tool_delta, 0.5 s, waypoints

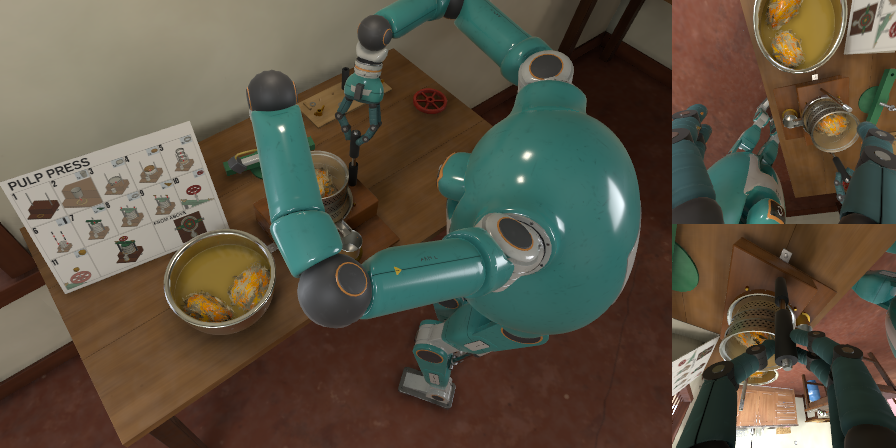R 62 852 827, -14 91 -39, 92 -3 -40, 13, tips 0 -16 145, 12 15 147, -12 14 147. L -85 727 556, 0 100 0, -38 0 93, 126, tips 0 88 137, 12 -87 139, -12 -87 139. Base. Camera 1104, 2 83 56, 100 -2 0

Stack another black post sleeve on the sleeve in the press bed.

R517498534500500500487t500512495i500491497m500489496 L500500500t500499501i500501500m500501500 B500500500
